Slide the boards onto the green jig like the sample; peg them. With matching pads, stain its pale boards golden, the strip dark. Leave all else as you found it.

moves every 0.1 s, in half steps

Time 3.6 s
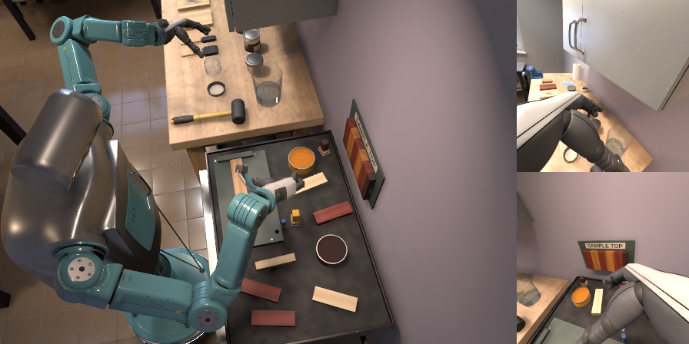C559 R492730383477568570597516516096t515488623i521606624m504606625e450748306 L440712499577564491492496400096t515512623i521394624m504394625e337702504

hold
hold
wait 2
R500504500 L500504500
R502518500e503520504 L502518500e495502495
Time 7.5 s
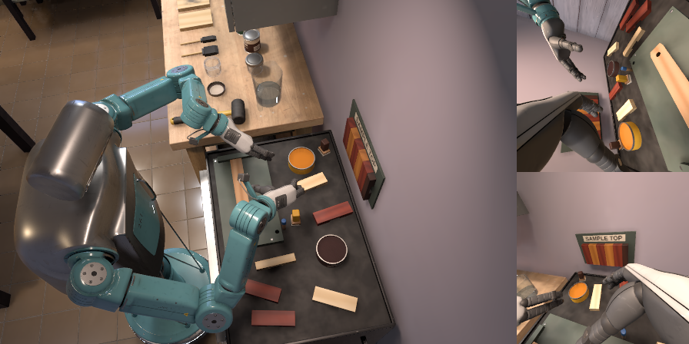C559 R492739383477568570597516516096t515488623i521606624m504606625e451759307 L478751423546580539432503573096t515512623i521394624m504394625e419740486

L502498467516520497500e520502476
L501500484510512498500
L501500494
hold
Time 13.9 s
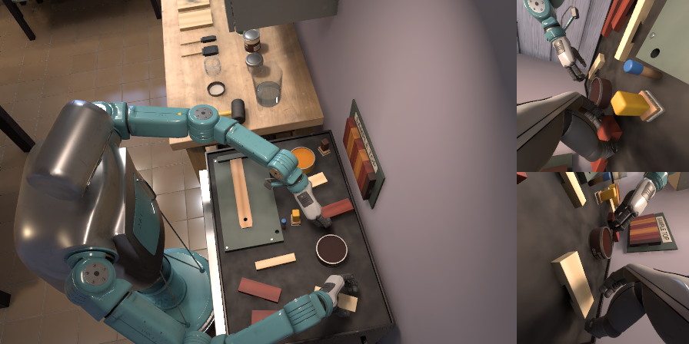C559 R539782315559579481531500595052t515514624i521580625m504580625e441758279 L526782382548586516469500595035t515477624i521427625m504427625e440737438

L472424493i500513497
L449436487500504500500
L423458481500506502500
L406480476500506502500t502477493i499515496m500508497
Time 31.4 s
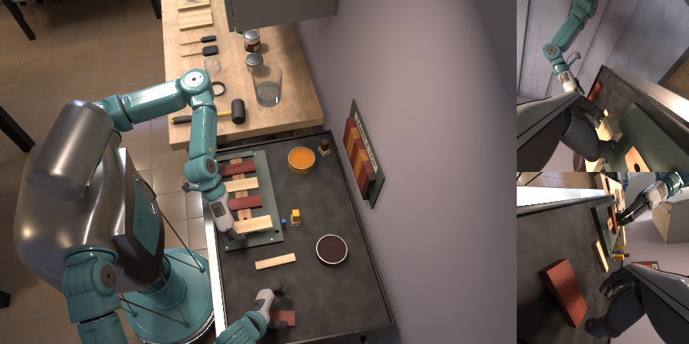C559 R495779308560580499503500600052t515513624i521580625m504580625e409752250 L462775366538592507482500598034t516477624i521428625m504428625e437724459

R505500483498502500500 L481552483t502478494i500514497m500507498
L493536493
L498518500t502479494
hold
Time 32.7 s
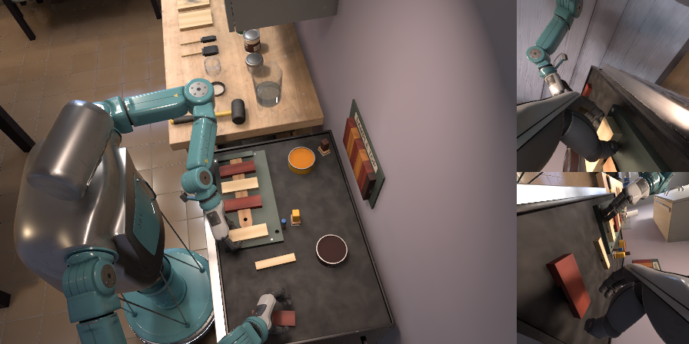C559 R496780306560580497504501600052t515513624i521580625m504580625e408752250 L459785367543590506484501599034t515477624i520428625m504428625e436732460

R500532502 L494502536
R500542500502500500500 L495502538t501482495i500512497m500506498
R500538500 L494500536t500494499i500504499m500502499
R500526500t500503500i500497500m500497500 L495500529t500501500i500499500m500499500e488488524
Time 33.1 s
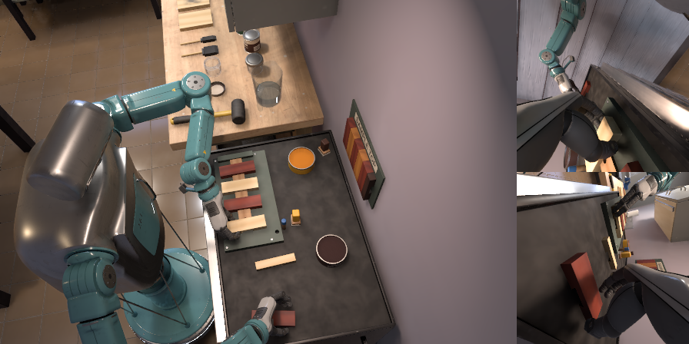C559 R496788306560580498504500600052t515513624i521580625m504580625e407756251 L458785375543590506484501599035t515477624i520427625m504427625e433732468

R500514500t500508500i500492500m500491500 L499500516t500501500i500499500m500499500e494490511
R500508500t500512500i500489500m500488500 L501500506
Rt500504500i500495500m500496500 L502492502502500500500t500501500i500499500m500499500
R500500500t501508499i500496500m500499499 L508486501504500497500t500505500i500496500m500496500
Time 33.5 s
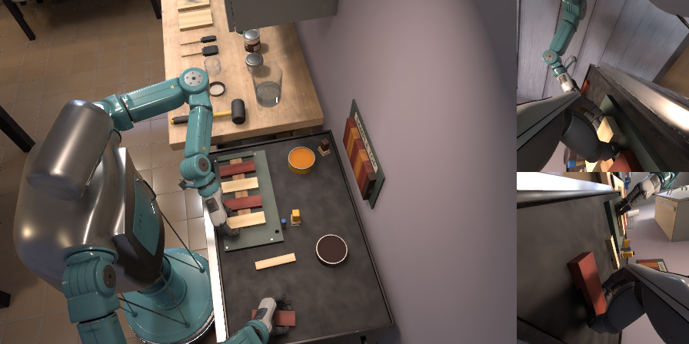C559 R496789307560580498504499600037t515520624i521573625m504572626e406757251 L458785377543590506484500599039t515479624i520426625m504425625e432730470

R498492502t502521495i500489497m500495497 L520486500509500494500t500509500i500492500m500492500
R498480511500498500500t502527492i500484496m500491497 L533490502515500491500t500507500i501495500m500495500
R492468534500496498500t501520495i500487497m500493498 L539492503518500489500t500503500
R484464558500494500500t501522495i500485497m500490498 L537494503518502489500
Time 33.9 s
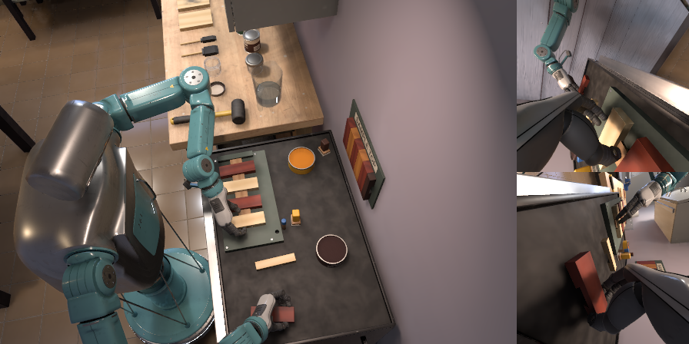C559 R495786310560580499502500600034t515523624i521572625m504572625e408756251 L464782378548586515484492598053t515487624i521419625m504419625e434725466

R476470580500492500500 L528496509513500492500
R472476594500492500500t502522494 L515498516508500497500
R471482601500492500500 L502498532504500497500
R471488601500490500500 L494498548
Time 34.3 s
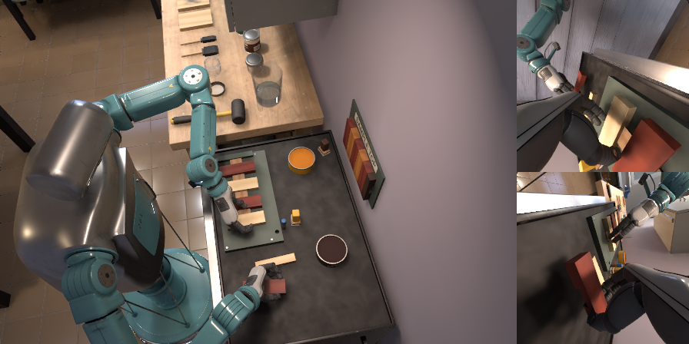C559 R490781326560580502497500600034t515522624i521571625m504571625e415761257 L468781381552583520484486598053t515487624i521419625m504419625e434723466

R471492601500490500500 L490500557
R471494601502490500500 L490502557
R469496601502490500500 L492502556e468490550
R469500599500490500500 L492500554
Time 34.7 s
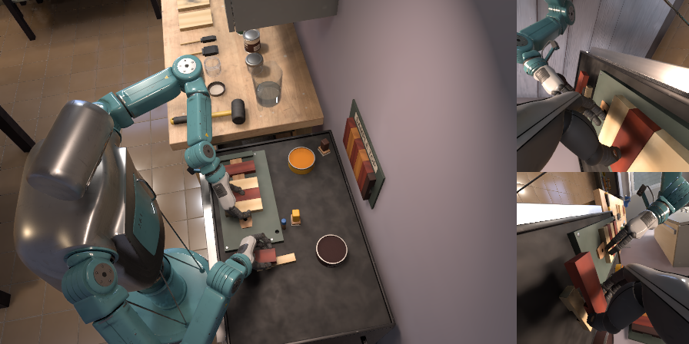C559 R484779348560580506490500600034t516522624i521571625m504572625e425768269 L466781392552583520484486598053t515487624i521419625m504419625e428722477

R474506590500492500500 L491500550
R477512577500492500500 L492500546
R485516551 L494500536i500501500
R492518526 L496498523
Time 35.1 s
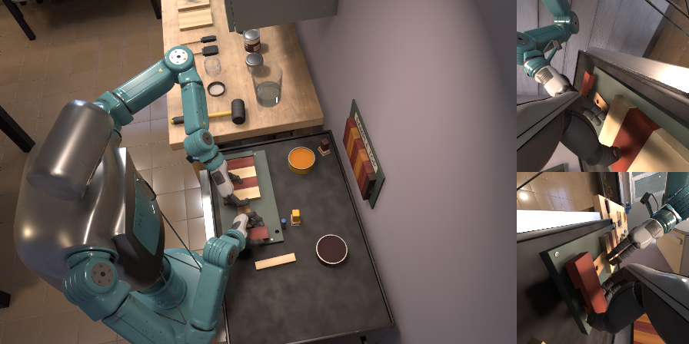C559 R478781367560580509484500599034t516522624i521571625m504572625e431773281 L464781404552583520484486598053t515487624i521419625m504419625e421722486

R497514509 L501492504
L503484491
L504476491
Rt501522494i499487496m501492497 L512470498
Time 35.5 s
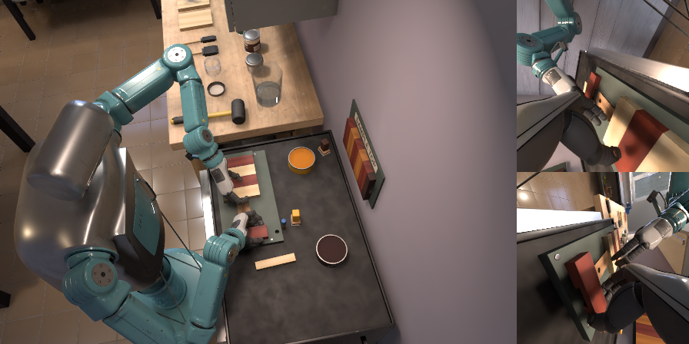C559 R478783368560580510484500599034t516522624i521571625m504572625e430774282 L465778403552583520484486598052t515487624i521420625m504419625e421720486

L533466504497500496500
L558464506495500495500
L579462508493500493500
L593462510492500491500e506486491
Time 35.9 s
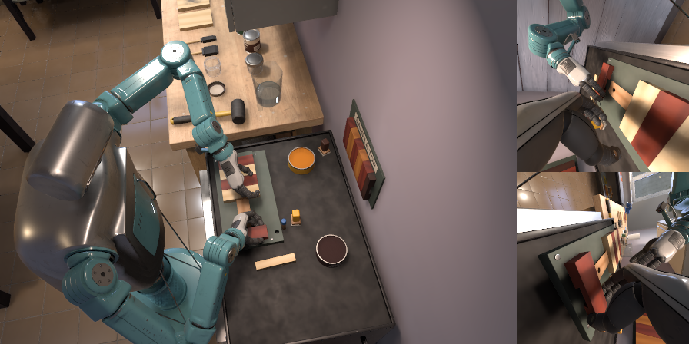C559 R478783368560580510484500599034t516522624i521571625m504572625e430774282 L476770404555582518484490598052t515487624i521420625m504419625e421717485

L599462511492500489500e510484486
L599464509492502489500
L593468508492502489500
L581472508492500491500
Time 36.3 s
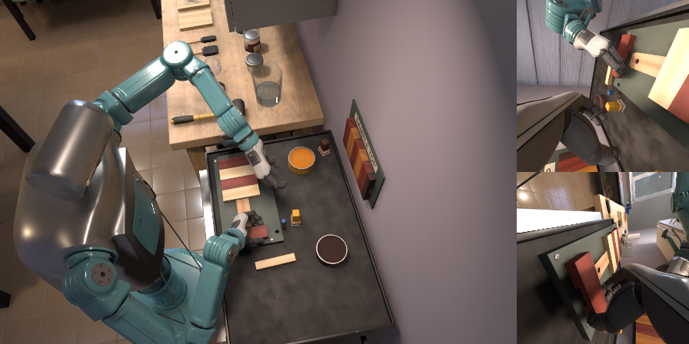C559 R478783368560580510484500599034t516522624i521571625m504572625e430774282 L497763406560579512484497599052t515487624i521420625m504419625e424715481

L558480508495500493500
L535488504497500494500
Rt500523494i500486497m500492498 L516494501
hold
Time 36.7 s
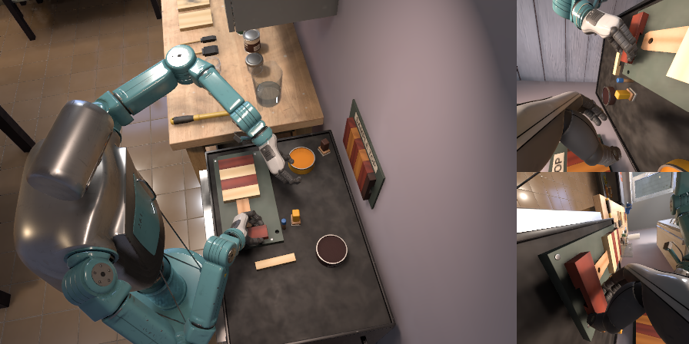C559 R478783368560580510484500599034t515522624i521571625m504572625e430774282 L506759407563577510484500599052t515487624i521420625m504419625e426716479

hold
hold
R500504500501500504500
R500508500499502506500
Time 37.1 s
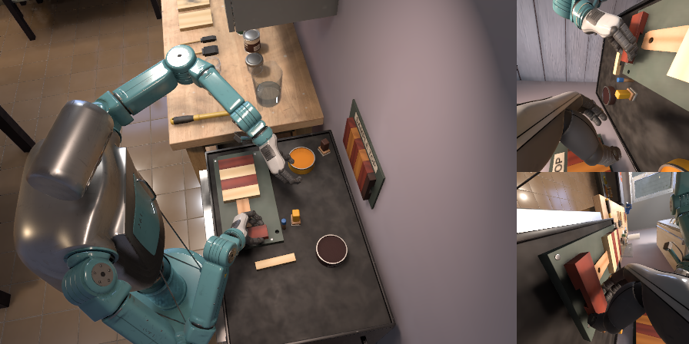C559 R478783368559580510484500599034t514522624i521571625m504572625e430774282 L506759407563577510484500599052t515487624i521420625m504419625e426716479

R499508506499502506500
R497506515499502506500
R494504525
R495502531e506514533
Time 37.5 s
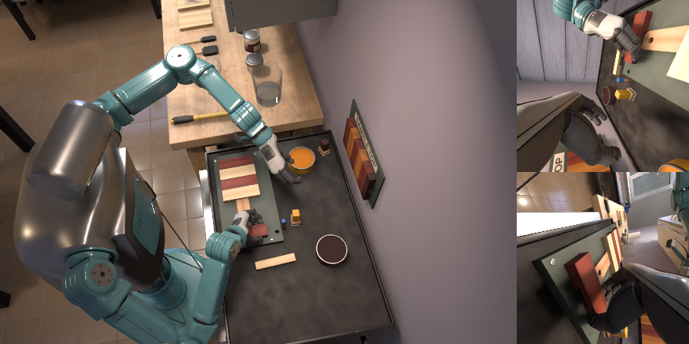C559 R477785371556583508486499599034t514522624i521571625m504572625e432775285 L506759407563577511484500599052t515487624i521420625m504419625e426716479

R493502538e507514537
R492502544
R490502559t503525493i500485496m500491497
R488502569t502520495i500488497m500493498
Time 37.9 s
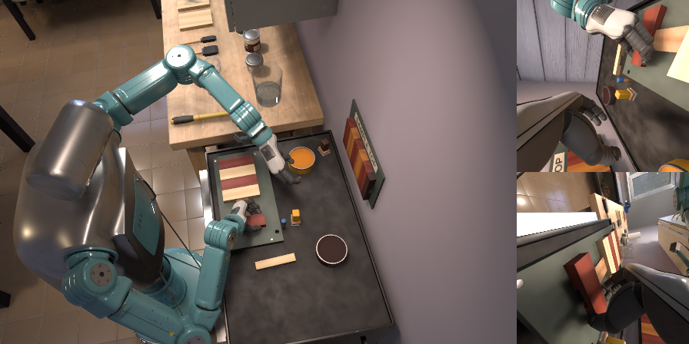C559 R476785379556583508486499599034t514522624i521571625m504572625e434777294 L506759407563577511484500599052t515487624i521420625m504419625e426715479

R490502559t501507499i500496500m500497500
R493502538t500499500i500501500m500501500
R497502517t500499500i500502500m500502500
R499500506t500499500i500503500m500502500
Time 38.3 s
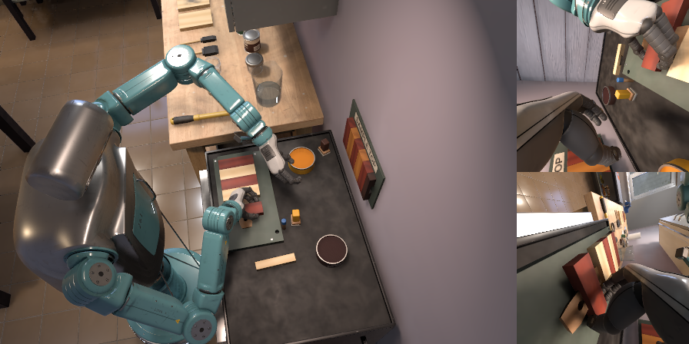C559 R474785390556583508486499599038t514519625i521572625m504573625e436778303 L506759407563577511484500599052t515487624i521420625m504419625e426716479

R500488500t500499500i500503500m500503500
R503476495t501503500i500501500m500499500
R513464479502498498500m500499500
R523464459t501507499i500497500m500497499
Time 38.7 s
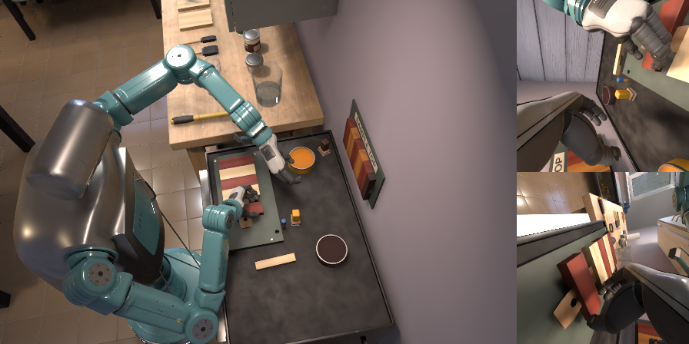C559 R475780388556582509485499599038t515521625i521574625m504574625e438776302 L506759407563577510484500599052t515487624i521420625m504419625e426716479

R537472434500498498500t501500500i500498500m500499500
R550482416500496500500t500499500
R556488407500496500500
R556490405500496498500e484480434
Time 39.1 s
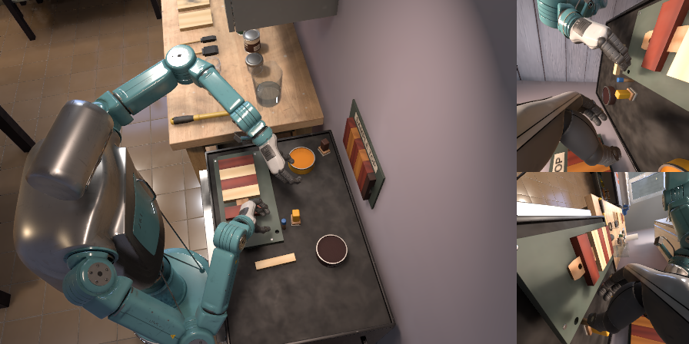C559 R483776374556582510483499599035t515522624i521572625m504573625e438771288 L506759407563577510484500599052t515487624i521420625m504419625e426716479

R554490405500496498500e483480442
R553492409500496498500
R543504425500496498500
R531518446
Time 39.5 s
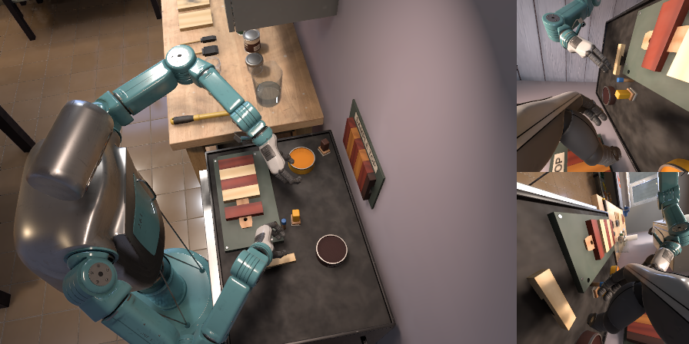C559 R496775353557581513479499598036t515522624i521572625m504573625e434767277 L506759407563577510484500599052t515487624i521420625m504419625e426716479

R517526471
R508526488
R502518498
hold
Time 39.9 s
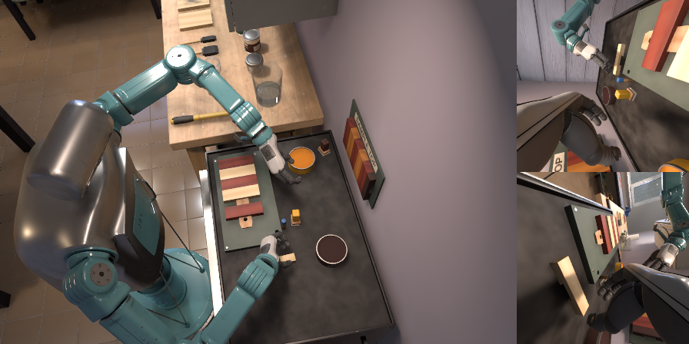C559 R498780349557581512479500598036t515522624i521572625m504573625e432767275 L506759407563577510484500599052t515487624i521420625m504419625e426716479

R500500500
hold
R500500500
R500508500
R500518500
R500532500500498500500
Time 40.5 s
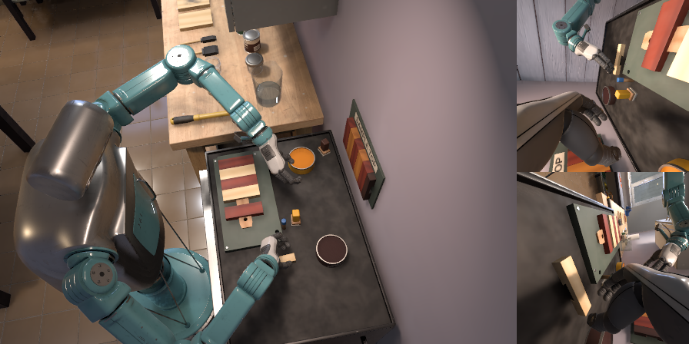C559 R498781349557581512479500598036t515522624i521572625m504573625e431768275 L506759407563577510484500599052t515487624i521420625m504419625e426716479

R500540500
R500536500500500498500
R500526500t500503500i500498500m500497500
R500514500t500508500i500493500m500491500
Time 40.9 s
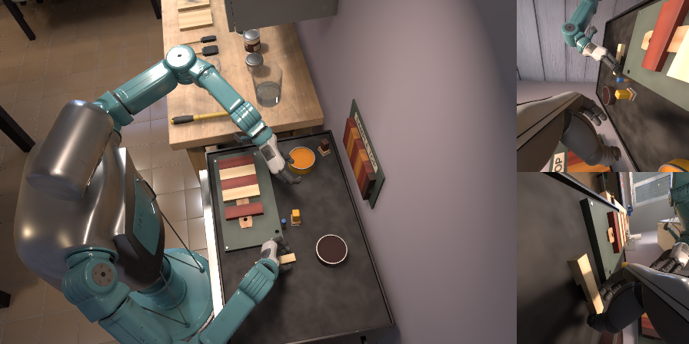C559 R498788349558581512479500598035t515522624i521572625m504572625e429771275 L506759407563577510484500599052t515487624i521420625m504419625e426716479

R500508500t500512500i500489500m500488500
Rt500508500m500492500
R500500500t501508498i500496499m500498499
R498490500t502519493i500491496m500495496
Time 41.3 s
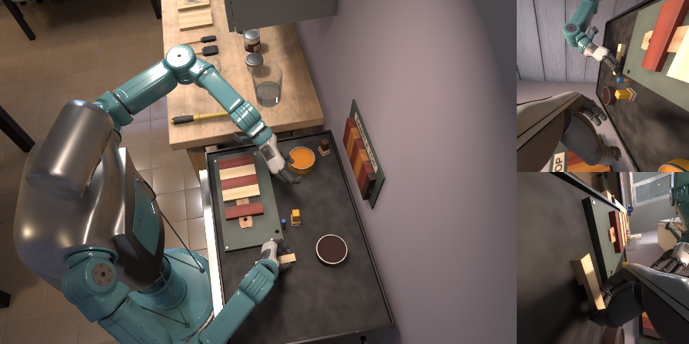C559 R498789349558581512479500598020t515529625i521564626m504564626e428771275 L506759407563577510484500599052t515487624i521420625m504419625e426716479

R495476505t503527489i500485494m501492495
R478462522t502521493i500487496m501493497
R459454542500502500500t502521492i499485495m500491497
R442462561500504500500
